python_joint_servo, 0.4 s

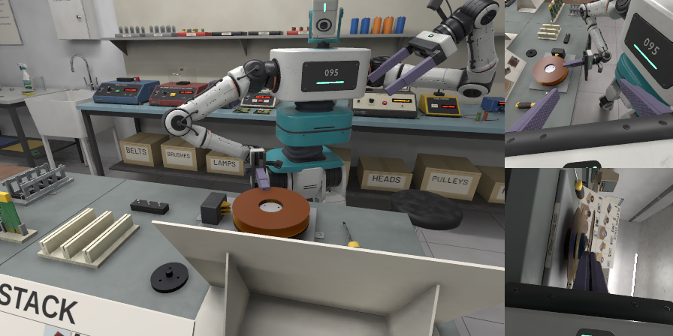R joints 36 65 -119 133 -74 -101 -153, 359 -281 74, 100 -9 0, 0 0 100, 2. L joints 84 43 -47 107 -50 90 -26, 337 57 354, -27 -70 -66, -96 26 12, 128. Torso joints 386. Base. Camera 1046 -474 463, -89 20 -41, 22 97 -1
right.servo_j([0.634, 1.140, -2.068, 2.318, -1.284, -1.756, -2.663])
right.gripper.move(0.002)
left.servo_j([1.460, 0.750, -0.825, 1.862, -0.865, 1.566, -0.455])
left.gripper.move(0.128)
torso.move(0.386)
base.move(0.000, 0.000, 0.000)

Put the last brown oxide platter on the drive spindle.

right.servo_j([0.628, 1.132, -2.066, 2.304, -1.284, -1.759, -2.655])
right.gripper.move(0.000)
